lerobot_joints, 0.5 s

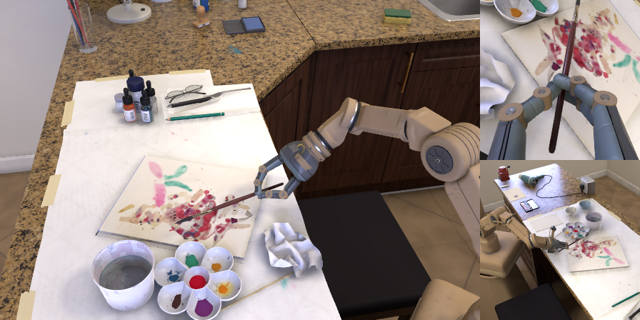R joints 22 42 71 36 78 -63, 519 6 69, 46 65 -60, 88 -26 39, 0, tips 0 -6 121, 10 0 121, -10 7 123. Torso joints 382. Camera 179 556 688, 44 -63 -64, -82 -58 0
{"j1.pos": 21.9, "j2.pos": 42.0, "j3.pos": 70.7, "j4.pos": 35.9, "j5.pos": 78.2, "j6.pos": -62.6, "grip.pos": 0, "thumb_x.pos": 0.0, "thumb_y.pos": -5.5, "thumb_z.pos": 121.3, "index_x.pos": 9.7, "index_y.pos": 0.3, "index_z.pos": 120.6, "middle_x.pos": -9.7, "middle_y.pos": 7.4, "middle_z.pos": 123.0, "t1.pos": 381.6}

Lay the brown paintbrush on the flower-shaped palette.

{"j1.pos": 13.6, "j2.pos": 59.2, "j3.pos": 40.1, "j4.pos": 22.7, "j5.pos": 103.4, "j6.pos": -70.9, "grip.pos": 0, "thumb_x.pos": 0.0, "thumb_y.pos": 0.6, "thumb_z.pos": 118.3, "index_x.pos": 9.7, "index_y.pos": -1.1, "index_z.pos": 119.7, "middle_x.pos": -9.7, "middle_y.pos": -2.5, "middle_z.pos": 118.2, "t1.pos": 381.6}
